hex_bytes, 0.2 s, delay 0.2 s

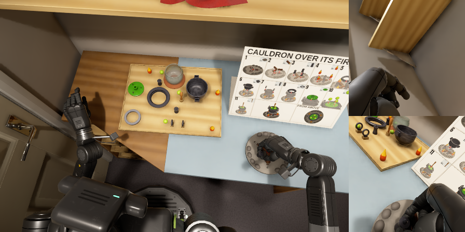R 298 887 198, -24 97 -6, -37 -4 93, 3, tips 17 33 124, 16 58 125, 7 45 62, -10 43 56, -22 42 51. L -388 773 405, -25 24 94, 9 97 -23, 22, tips 15 -21 124, 15 -72 125, 7 -43 74, -10 -40 66, -22 -39 60. Base. Camera 927, -4 93 37, 100 4 0

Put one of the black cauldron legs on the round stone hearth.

7FD7FF803800800800FEB7FB77282B7E4890831800800800800800800800800800800800800800800800C44800800800800800800800800800800800800800800800800800800
